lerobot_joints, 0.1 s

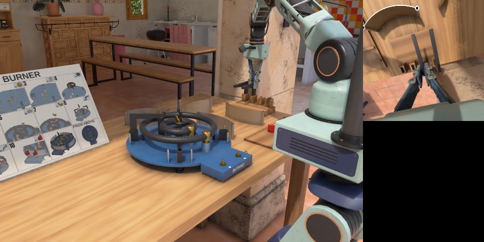R joints 18 56 -28 63 24 66 38, 573 -341 121, 0 -2 -100, 99 13 0, 7. Torso joints 379. Base. Camera -341 820 462, 73 -59 -34, -63 -78 0
{"j1.pos": 17.9, "j2.pos": 55.8, "j3.pos": -27.6, "j4.pos": 62.8, "j5.pos": 23.7, "j6.pos": 65.9, "j7.pos": 38.4, "grip.pos": 5, "t1.pos": 378.8, "forward.pos": 0.0, "left.pos": 0.0, "turn_left.pos": 0.0}

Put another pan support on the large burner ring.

{"j1.pos": 17.6, "j2.pos": 54.7, "j3.pos": -27.8, "j4.pos": 63.0, "j5.pos": 23.3, "j6.pos": 66.6, "j7.pos": 38.5, "grip.pos": 0, "t1.pos": 379.0, "forward.pos": 0.0, "left.pos": -0.1, "turn_left.pos": 0.0}
